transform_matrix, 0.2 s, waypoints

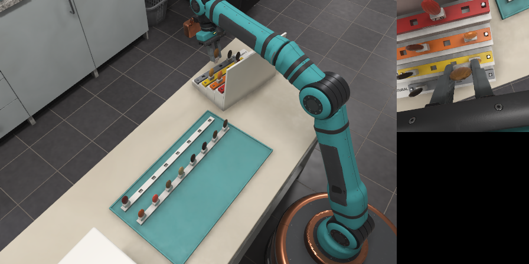R 844 -22 174, -34 2 -94, 5 100 1, 25. Base. Camera 150 753 1096, 42 -41 -81, -70 -72 0
matrix: -0.938 0.048 -0.344 0.844 0.043 0.999 0.022 -0.022 0.345 0.006 -0.939 0.174; gripper: 0.025
base: 0.000 0.000 0.000

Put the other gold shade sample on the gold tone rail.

matrix: -0.938 0.055 -0.341 0.841 0.052 0.999 0.017 -0.055 0.342 -0.002 -0.940 0.109; gripper: 0.017
